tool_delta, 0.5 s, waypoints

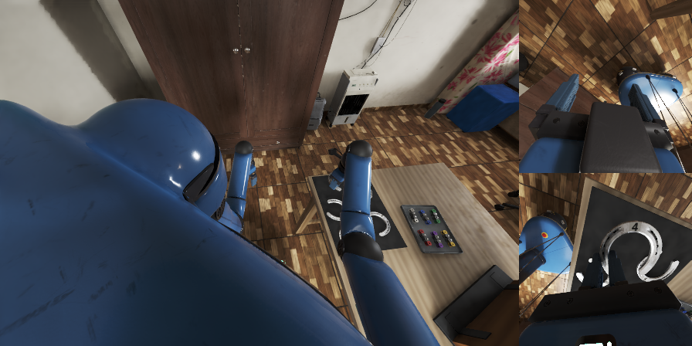R 334 663 388, 0 100 0, 80 0 60, 16. L -66 779 500, 0 100 0, 69 0 -72, 94. Base. Camera 1520, 0 83 56, 100 0 0

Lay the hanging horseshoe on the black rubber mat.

R503503553500500500485 L499501499500500500500 B500501500
